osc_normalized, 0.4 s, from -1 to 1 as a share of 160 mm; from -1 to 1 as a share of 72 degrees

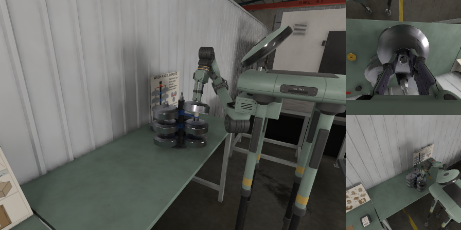R 432 91 305, 0 29 -96, 0 96 29, 28. Base. Camera 18 1050 568, 49 -81 -33, -85 -52 2

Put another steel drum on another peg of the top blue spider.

[-0.001, 0.035, -0.049, -0.102, 0.001, 0.000, 0.75, 0.000, 0.000, 0.000]
